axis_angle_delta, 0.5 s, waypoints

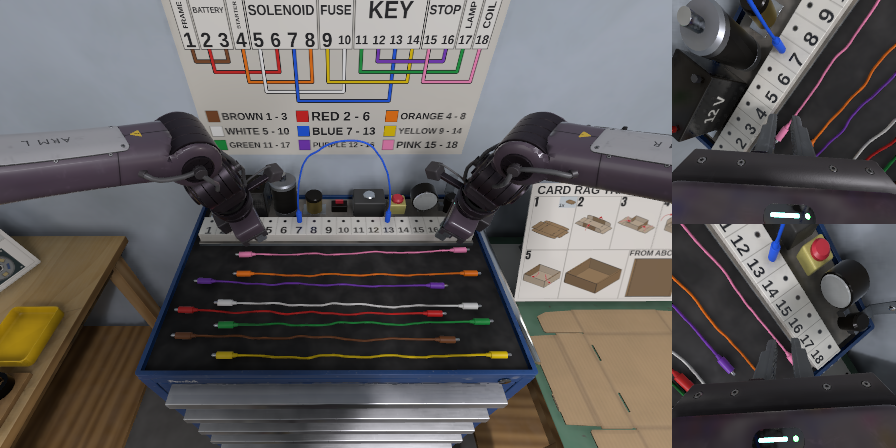R 609 -225 80, 36 10 -93, 83 -50 26, 18. L 602 163 80, 36 -10 -93, -82 -50 -27, 18. Base. Head 0 46. Camera 138 0 583, 70 0 -72, 0 -100 0

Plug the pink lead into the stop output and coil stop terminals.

right position: 0.2 -4.4 -2.4; rotation: -0.69 0.51 0.52 34.4
left position: 0.1 3.1 -2.4; rotation: 0.68 0.52 -0.51 35.0
base: 0.0 0.0 0.0
